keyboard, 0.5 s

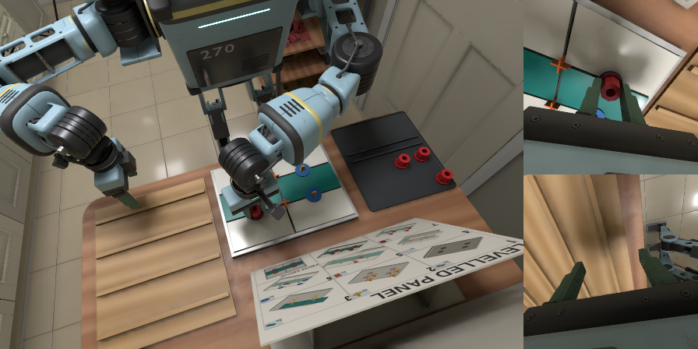R -350 595 321, 1 100 -1, -30 1 95, 81. L -64 650 281, 0 100 0, -89 0 -46, 29. Base. Camera 701, -6 86 50, 100 7 0

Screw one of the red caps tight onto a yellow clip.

L> e8 x29
